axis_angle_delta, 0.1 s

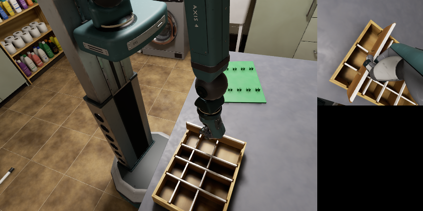R 405 -67 113, -58 2 -82, 82 -4 -58, 0, tips 38 74 98, 21 53 124, 5 40 64. Base. Camera 557 -426 671, -45 51 -73, 82 56 -11

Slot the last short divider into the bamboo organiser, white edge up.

position: 0.0 -0.2 -1.1; rotation: -0.19 -0.36 -0.92 0.3; thumb: -1.2 0.1 0.0; index: 0.2 -0.1 0.0; middle: 0.0 0.0 0.0
base: 0.0 0.0 0.0
